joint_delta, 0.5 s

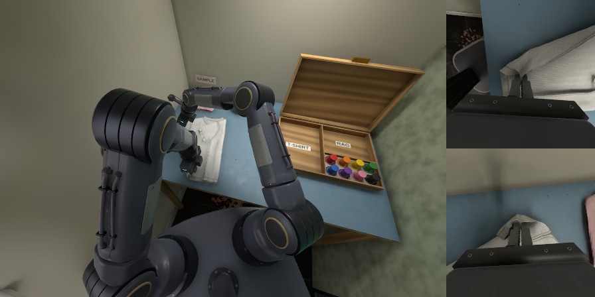R joints -9 69 13 58 -20 41 -36, 655 40 40, 22 37 -90, 86 -50 0, 4. L joints -52 55 -33 109 16 31 75, 394 22 22, 1 1 -100, 86 -50 0, 3. Torso joints 465. Base. Head -15 57. Camera 41 -19 705, 52 -14 -84, -26 -97 0

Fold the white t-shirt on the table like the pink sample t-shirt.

R511421529539519515492497 L432446393540431532515499 B500500500 E501500
